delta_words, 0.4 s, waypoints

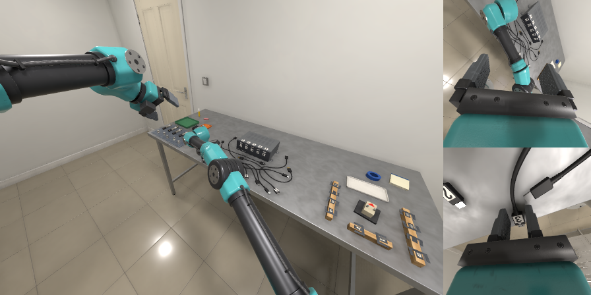R -108 619 769, 6 100 5, 59 0 -81, 30. L -211 192 530, 43 67 60, 85 -52 -3, 94. Camera 639, 0 57 82, 100 0 0

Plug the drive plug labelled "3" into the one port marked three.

R down 1 near 1 tipnear 2 tipleft 4
